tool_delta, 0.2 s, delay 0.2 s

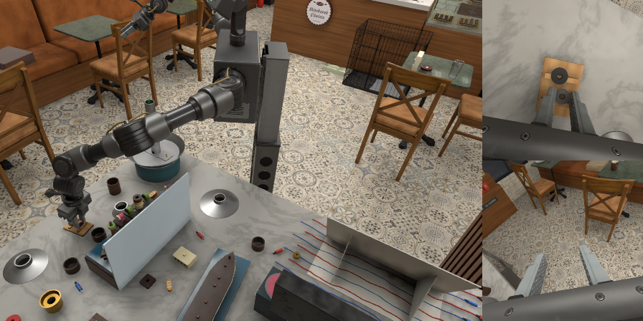R -508 566 1561, -79 58 -19, -23 0 97, 50. L -550 1007 814, -11 99 5, 38 0 93, 21. Base. Camera 1036, 3 64 77, 100 -5 0

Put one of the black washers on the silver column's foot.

R500500500 L502502482500500501496 B500500500
